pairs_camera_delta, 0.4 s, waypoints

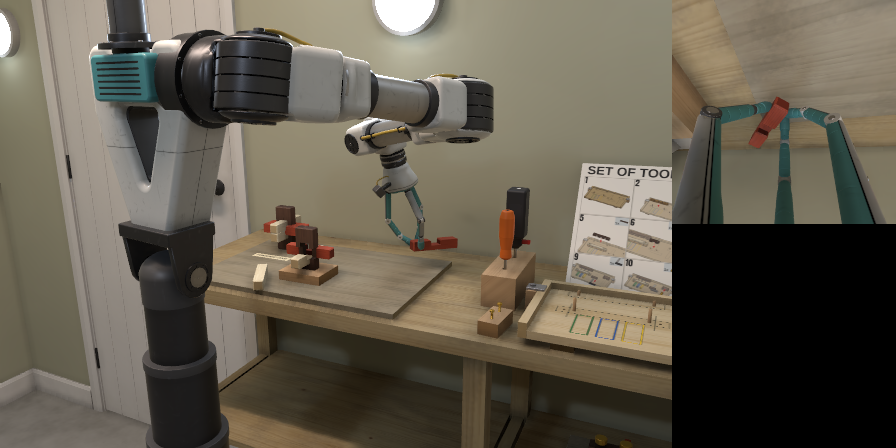R 193 44 1481, 28 90 34, -34 -24 91, 12, tips 0 -27 198, 3 4 199, -4 3 199. Base. Camera 505, -3 -97 -26

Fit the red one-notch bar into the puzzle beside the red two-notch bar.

position x=-32 y=+11 z=-51 rotation rx=-1.2 ry=-39.0 rz=-10.7 grip=+26 thumb thumb_x=+0 thumb_y=+29 thumb_z=-10 index index_x=-34 index_y=-22 index_z=-22 middle middle_x=+34 middle_y=-21 middle_z=-22 | base forward=+0 left=+0 turn_left=+0.0
